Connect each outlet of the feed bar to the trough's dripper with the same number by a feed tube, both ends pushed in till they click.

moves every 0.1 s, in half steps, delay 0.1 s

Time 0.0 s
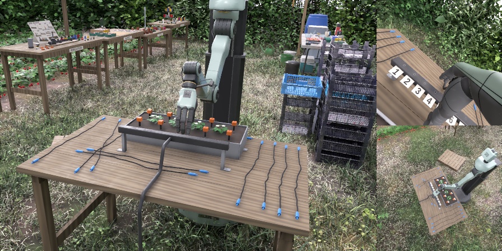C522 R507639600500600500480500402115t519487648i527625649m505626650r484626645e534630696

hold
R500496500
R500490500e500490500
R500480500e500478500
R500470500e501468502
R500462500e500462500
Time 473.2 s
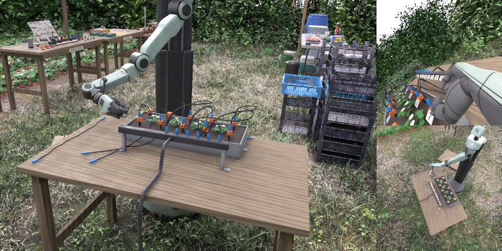C522 R429643652592538507508497400010t522536629i524577631m508553589r487548580e433595727

B546498466
B551498462
B555498460
B557498460
B557498459
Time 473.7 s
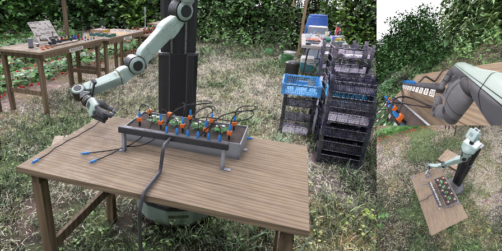C522 R415643636593538495495497400010t522536629i524577631m508553589r487548580e428595709

B555498460
B551498463
B546498467
B539499473
B530499480
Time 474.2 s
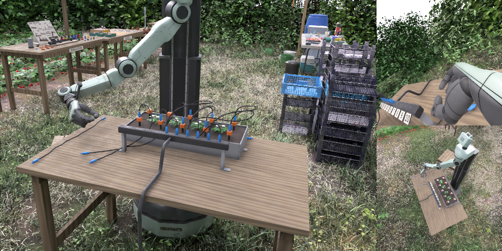C522 R393643617590538480479497402010t522536629i524577631m508553589r487548580e420595689

B520499486
B510499493
R501496504
hold
hold
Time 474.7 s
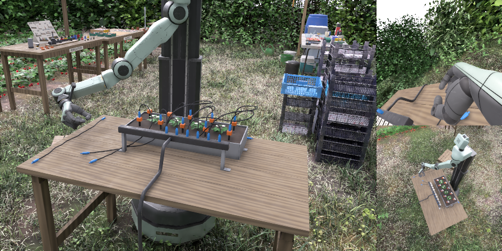C522 R387643612589538475475497403010t522536629i524577631m508553589r487548580e417595683

hold
R501502496501500502500 B500500500
R505506490500496511500
R510510481497492522500
R512512474498486530500
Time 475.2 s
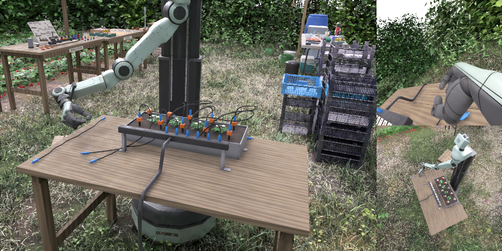C522 R388644611588541477476496403010t522536629i524577631m508553589r487548580e418596683

R515516469500480536500
R516520462498478543500
R516524456498476547500
R519526453496472550500
R520528448495470553500
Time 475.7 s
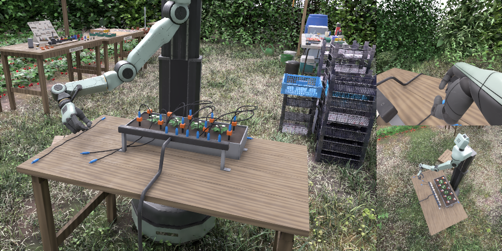C522 R391650603570570491497489401010t522536629i524577631m508553589r487548580e422597676

R518532449493470551500
R515534452490470550500
R511534460491470546500
R508534468489470542500
R502532476489472536500
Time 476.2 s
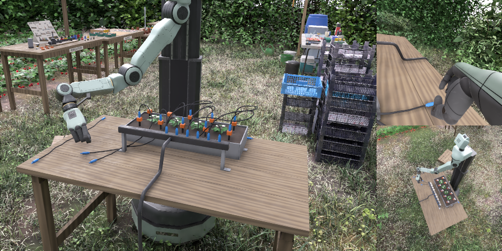C522 R394661590531595500532489406010t522536629i524577631m508553589r487548580e430599667

R501530485492476531500
R501526491493482524500
R502524495495486517500
R501514497497492510500
hold
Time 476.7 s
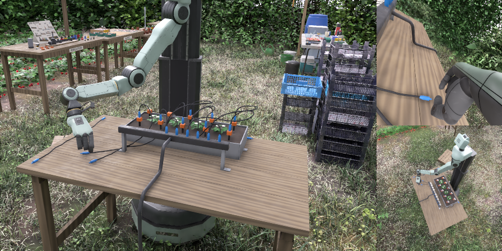C522 R393669586505600496554494416010t522536629i524577631m508553589r487548580e435601665

hold
R500500500500500500500
R503502501500498500500
R508520506500494500500
R513538508500488500500
R516552509500486500500
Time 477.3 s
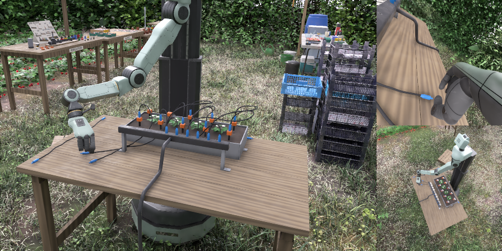C522 R394671586504600496557495418010t522536629i524577631m508553589r487548580e435601665

R516554509500486500500
R511544507
R503528501
R501518502
R500512500499498503500
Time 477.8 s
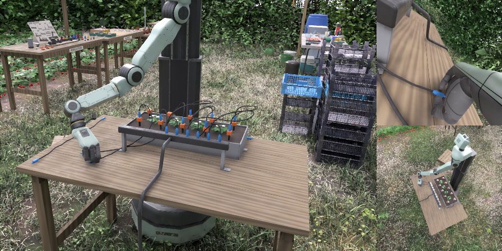C522 R397684588504600496564495423010t522536629i524577631m508553589r487548580e432598662

hold
R502504499500500500500
hold
Rt499502501i500497500
Rt499504501i500495500
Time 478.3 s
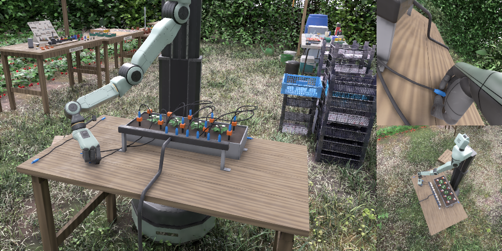C522 R397685588503600496564495424010t523536628i524577630m508553589r487548580e432597662

hold
Ri501495500
Ri500495500
Rt500501500i500495500
Rt500503500i500495500
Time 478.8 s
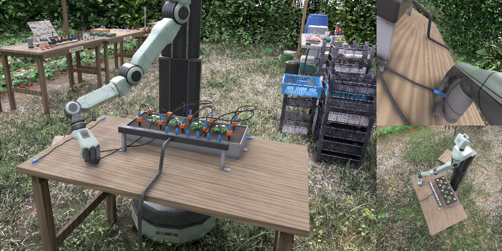C522 R397685588503600496564495424002t522540628i524569630m508553589r487548580e432597662

Rt500499500i500499500
Rt500502499i500498499m500500499r500500499
Rt501505498i501496498m500500496r500500496
R501504502t501507497i501495497
Rt501506498m500500496r500500496
Rt501507498i501494497m500500496r500500497
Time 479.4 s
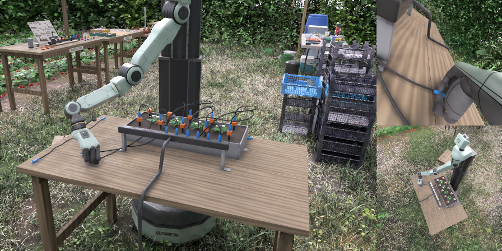C522 R397685588503600496564495424000t522541627i525567630m508553586r487548576e432597662

Rt501506498m500500496r500500497
Rm500500496r500501497
hold
Rm500500496r500501497
R502498499t501512495i502488494m500501497r500501498
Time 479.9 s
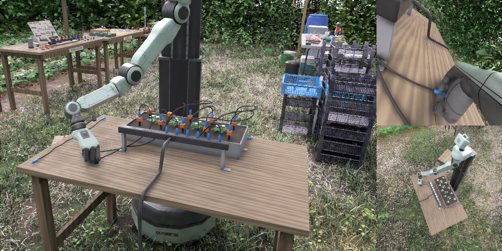C522 R397685588503600496564495424000t522542627i525567630m508553580r487549572e432597662

R503492501t503520490i504482489m500501499r500501498
R500484500t504522488i505479486m500501499r500501498
R500478500t504522488i505478485r500501498
R498466507t503522488
R498450518m500500499
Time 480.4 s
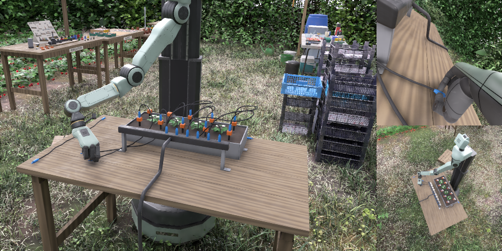C522 R397683588503600496564495424000t523543627i525566630m508554577r487551568e433599663

R496438525
R495436540
R493438558
R494444572
R496448578
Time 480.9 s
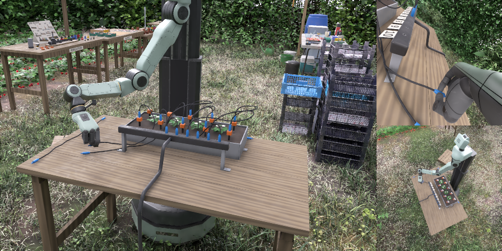C522 R395666597503600496564495424000t522544628i525566631m508554576r487551568e438607672

R502450578499504498500
R511448574496508499500
R522450569494514500500
R528452562492518501500
R535450558488520502500
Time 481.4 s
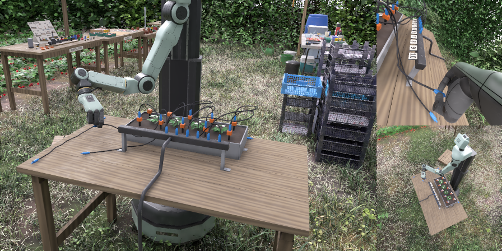C522 R397651618501600491559492420000t522544628i525566631m508554576r487551568e447616685

R540448558488522502500
R534456548490518501500
R519478523
hold
hold
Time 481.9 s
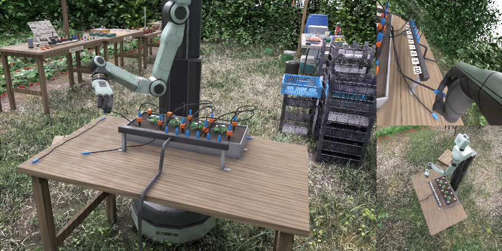C522 R405639630496598482546485412000t522544628i525566631m508554576r487551568e460622696

hold
hold
hold
hold
hold
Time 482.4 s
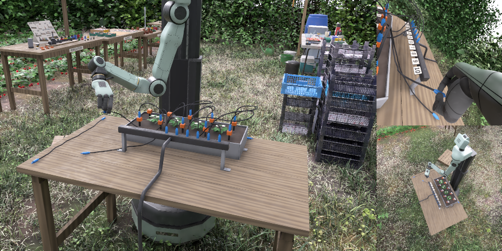C522 R405639630497598482546485412000t522544628i525566631m508554576r487551568e460622696

R500496500
R501486502t503521488i505477483e503488501
R500474500e503472501
R500462500e502462499
R500452500e497460499
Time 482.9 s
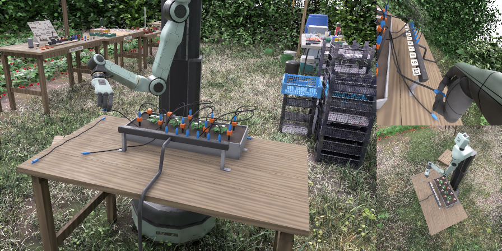C522 R405636630497598482546485412000t522544628i525566631m508554576r487551568e460619696

R500450500e497460499
R500456500e500460500
R500460500e502460499
R500462500e503460501
R500458500e500460500
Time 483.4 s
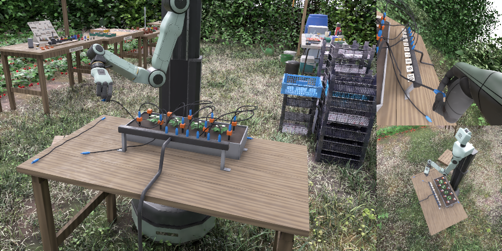C522 R405623630497598482546485412000t522543628i525566631m508554576r487551568e459608696

R500460500e500460500
R500460500e502460499
R500462500e503460501
R500462500e503460501
R500464500e503460501
